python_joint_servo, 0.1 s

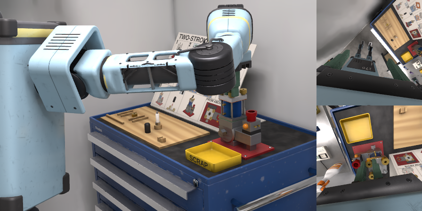R joints 34 92 -11 102 -85 103 44, 333 -551 174, 0 0 -100, 53 85 0, 18. L joints 162 -2 -117 58 -25 105 -126, 360 -10 478, 0 0 -100, 0 -100 0, 110. Torso joints 508. Base. Camera -997 -889 558, 88 37 -29, 37 -93 -6
right.servo_j([0.601, 1.610, -0.191, 1.783, -1.480, 1.801, 0.774])
right.gripper.move(0.018)
left.servo_j([2.829, -0.032, -2.038, 1.019, -0.434, 1.838, -2.207])
left.gripper.move(0.110)
torso.move(0.508)
base.move(0.000, 0.000, 0.000)

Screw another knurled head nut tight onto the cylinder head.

right.servo_j([0.597, 1.606, -0.183, 1.779, -1.483, 1.805, 0.989])
right.gripper.move(0.009)
left.servo_j([2.829, -0.033, -2.038, 1.016, -0.435, 1.839, -2.207])
